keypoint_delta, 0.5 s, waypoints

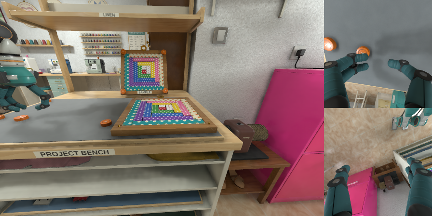R 458 -136 -35, 0 100 0, -95 0 30, 126, tips 0 -75 146, 12 74 147, -12 74 147. L -471 151 355, -4 100 -1, 98 4 18, 39, tips 0 29 130, 12 -27 131, -12 -27 131. Base. Head 18 22. Camera 198, 0 37 93, 100 0 0

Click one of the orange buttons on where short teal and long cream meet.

R500500500i500500500 L459510495503501494492500510t500501500i500500500m500500500 B500500500
